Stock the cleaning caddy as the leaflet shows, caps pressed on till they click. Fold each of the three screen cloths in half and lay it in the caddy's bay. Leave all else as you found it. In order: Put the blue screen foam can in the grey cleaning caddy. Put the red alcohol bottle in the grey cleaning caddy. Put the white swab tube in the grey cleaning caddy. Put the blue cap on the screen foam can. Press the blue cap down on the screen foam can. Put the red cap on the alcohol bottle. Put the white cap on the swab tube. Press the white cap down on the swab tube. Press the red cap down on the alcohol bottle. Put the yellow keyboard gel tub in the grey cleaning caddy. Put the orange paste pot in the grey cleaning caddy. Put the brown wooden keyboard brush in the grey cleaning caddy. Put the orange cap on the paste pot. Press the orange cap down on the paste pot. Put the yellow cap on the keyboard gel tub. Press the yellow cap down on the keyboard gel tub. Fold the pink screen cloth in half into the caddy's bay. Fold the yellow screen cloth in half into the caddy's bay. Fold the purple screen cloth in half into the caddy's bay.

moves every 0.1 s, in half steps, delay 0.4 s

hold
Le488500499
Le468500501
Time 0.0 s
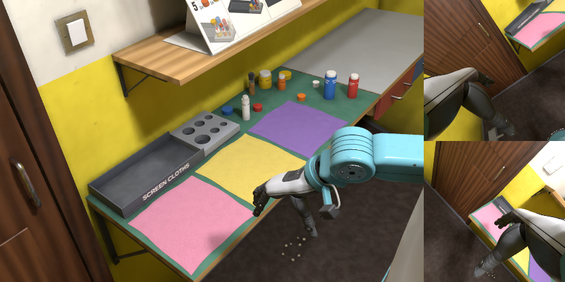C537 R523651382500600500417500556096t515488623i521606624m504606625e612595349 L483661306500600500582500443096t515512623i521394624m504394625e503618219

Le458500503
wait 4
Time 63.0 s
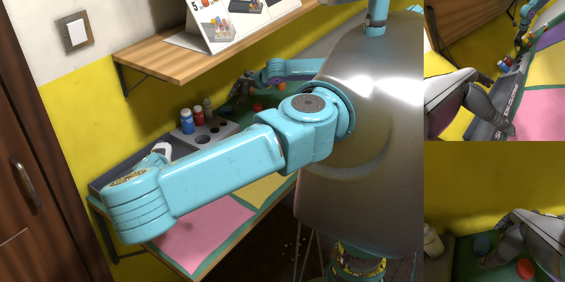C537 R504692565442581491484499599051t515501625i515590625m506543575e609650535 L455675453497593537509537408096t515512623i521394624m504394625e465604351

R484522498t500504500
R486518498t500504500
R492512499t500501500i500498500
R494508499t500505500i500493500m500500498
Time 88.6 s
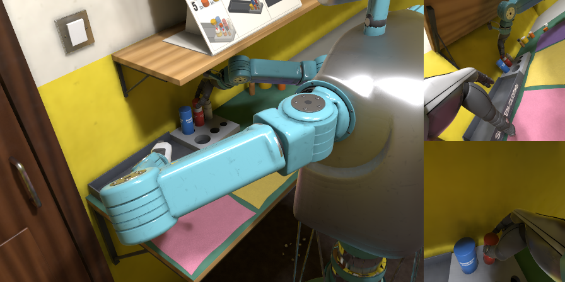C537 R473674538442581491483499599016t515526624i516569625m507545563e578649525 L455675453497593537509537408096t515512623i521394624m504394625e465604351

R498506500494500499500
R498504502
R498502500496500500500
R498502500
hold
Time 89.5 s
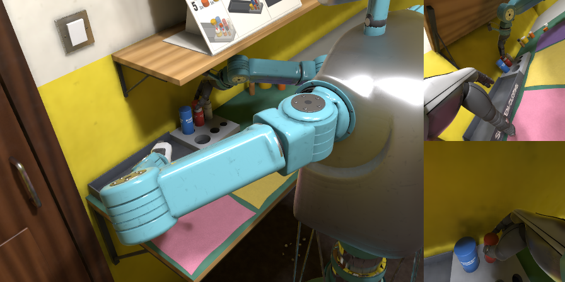C537 R473675539442581487483504599016t515526624i516569625m507545563e577649525 L455675453497593537509537408096t515512623i521394624m504394625e465604351

hold
R502504500
R500506498
R500510498
R500510500
R500510500
R500508500
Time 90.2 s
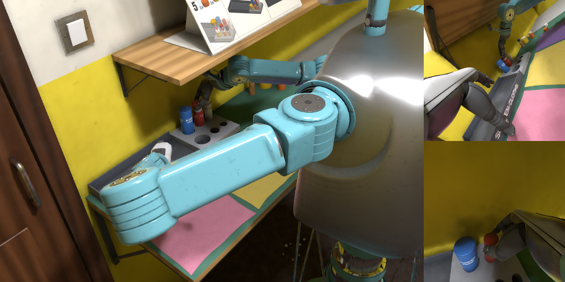C537 R473676539442581487483504599016t515526624i516569625m507545563e577649525 L455675453497593537509537408096t515512623i521394624m504394625e465604351

R500506500
hold
hold
Rt501505499i500495499
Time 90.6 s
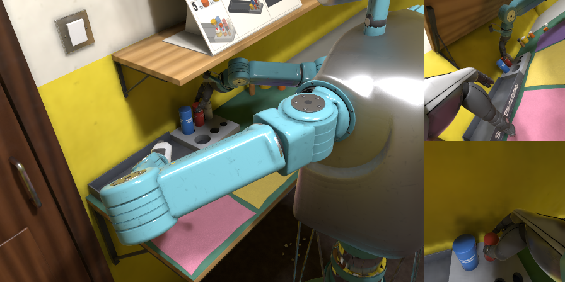C537 R473678538442581487483504599016t515526624i516569625m507545563e578650524 L455675453497593537509537408096t515512623i521394624m504394625e465604351

R500500500t499500500i499500500
Rt500499500i500501500
Rt500498500i501502500
Rt500498500i501502500
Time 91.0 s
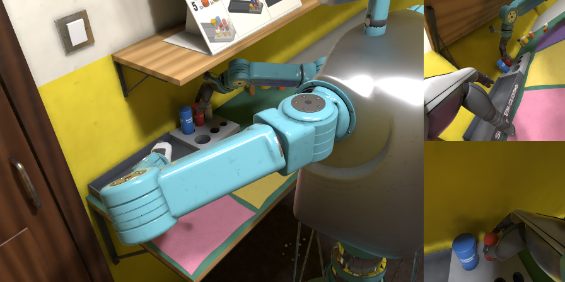C537 R473678538442581487483504599016t516526624i516569625m507545563e578650524 L455675453497593537509537408096t515512623i521394624m504394625e465604351

Rt500497500i500503500
Rt500494500i500505500m500499504
Ri499504500m500500506
Rm500500506
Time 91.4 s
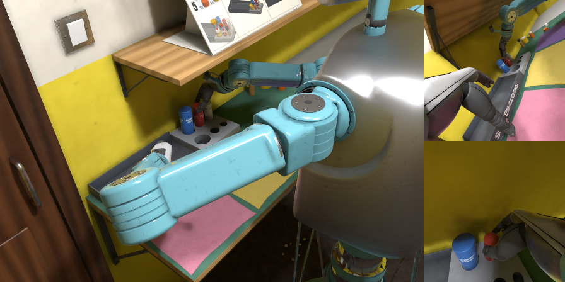C537 R473678538442581487483504599019t516523624i516571625m507545563e578650524 L455675453497593537509537408096t515512623i521394624m504394625e465604351

R500498500m500500506
R502496502i500501500m500500505
R506490501m500499504
R512482503m500500503e510492515
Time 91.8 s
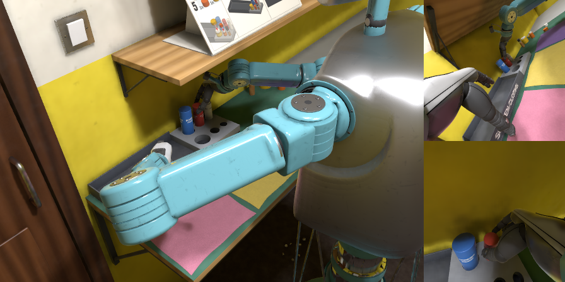C537 R473678538442581487483504599026t515518624i516575625m507544567e578650524 L455675453497593537509537408096t515512623i521394624m504394625e465604351

R520478502
R532476502
R544476499
R558482498
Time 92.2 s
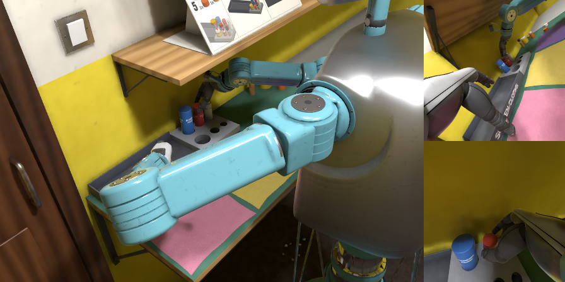C537 R474677539442581487483504599027t515517624i515576625m507544573e578650524 L455675453497593537509537408096t515512623i521394624m504394625e465604351

R568490495500500498500
R576498500
R583502509
R589506520502500500500e589496524
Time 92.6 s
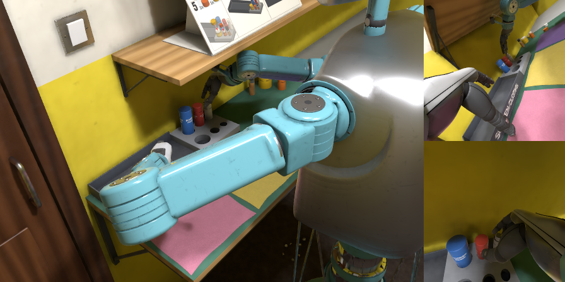C537 R482672539442580488483503599028t515517624i515576625m507544574e583649528 L455675453497593537509537408096t515512623i521394624m504394625e465604351

R590508532e595486526
R589510539502500500500e601480523
R589512543e603472519
R591510544502500500500
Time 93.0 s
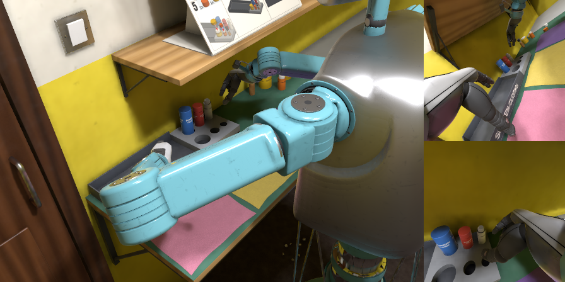C537 R498671539442581488484503599028t515517624i515576625m507544574e598651531 L455675453497593537509537408096t515512623i521394624m504394625e465604351

R592510546
R591512544502500500500
R590512547
R588512549502500500500
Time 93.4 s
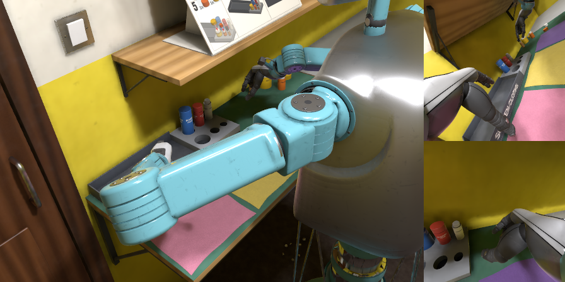C537 R517673547442581489484502599028t515517624i515576625m507544574e618647536 L455675453497593537509537408096t515512623i521394624m504394625e465604351

R586512551502500502500e577414504
R584514555
R583516559t500501500
R579518564
